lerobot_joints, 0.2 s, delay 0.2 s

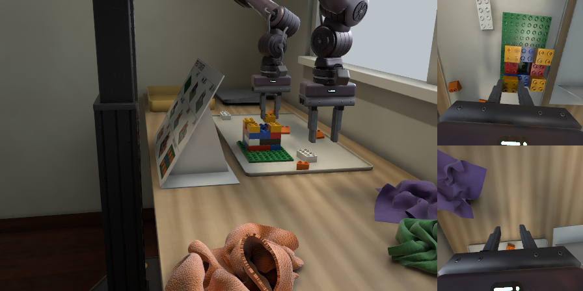R joints 59 73 -94 106 -60 -18 31, 355 -348 136, 0 0 -100, -100 3 0, 40. L joints 61 19 -102 94 -69 -29 71, 341 25 102, 0 0 -100, -100 3 0, 30. Torso joints 868. Base. Camera -33 -1217 394, 16 94 -29, 99 -17 1
{"right_j1.pos": 58.8, "right_j2.pos": 73.0, "right_j3.pos": -93.7, "right_j4.pos": 106.5, "right_j5.pos": -59.6, "right_j6.pos": -17.7, "right_j7.pos": 30.7, "right_grip.pos": 37, "left_j1.pos": 60.9, "left_j2.pos": 18.7, "left_j3.pos": -102.1, "left_j4.pos": 93.8, "left_j5.pos": -69.3, "left_j6.pos": -28.8, "left_j7.pos": 70.8, "left_grip.pos": 28, "t1.pos": 868.0, "forward.pos": 0.0, "left.pos": 0.0, "turn_left.pos": 0.0}

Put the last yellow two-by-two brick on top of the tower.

{"right_j1.pos": 58.8, "right_j2.pos": 73.0, "right_j3.pos": -93.7, "right_j4.pos": 106.5, "right_j5.pos": -59.6, "right_j6.pos": -17.7, "right_j7.pos": 30.7, "right_grip.pos": 37, "left_j1.pos": 60.2, "left_j2.pos": 18.2, "left_j3.pos": -102.6, "left_j4.pos": 92.3, "left_j5.pos": -68.1, "left_j6.pos": -29.0, "left_j7.pos": 69.5, "left_grip.pos": 0, "t1.pos": 868.0, "forward.pos": -0.1, "left.pos": 0.0, "turn_left.pos": 0.0}
